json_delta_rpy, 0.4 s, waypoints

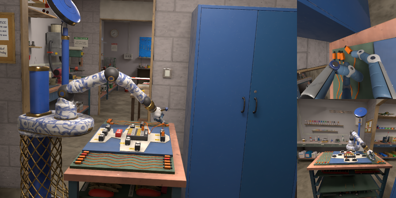R 611 442 65, 33 69 -64, -30 -57 -77, 33, tips 0 28 102, 20 11 147, -20 12 147. Base. Camera 1236 -1592 555, -34 93 -15, 93 35 4

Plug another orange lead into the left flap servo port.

{"arm": {"position": {"x": 16.8, "y": 33.3, "z": -34.8}, "rotation": {"roll": 0.0, "pitch": 0.0, "yaw": 0.1}, "thumb": {"thumb_x": 0.0, "thumb_y": -0.1, "thumb_z": 0.0}, "index": {"index_x": 0.8, "index_y": 1.3, "index_z": -0.2}, "middle": {"middle_x": 0.6, "middle_y": -0.3, "middle_z": -0.2}}, "base": {"forward": 0.1, "left": -0.1, "turn_left": 0.0}}
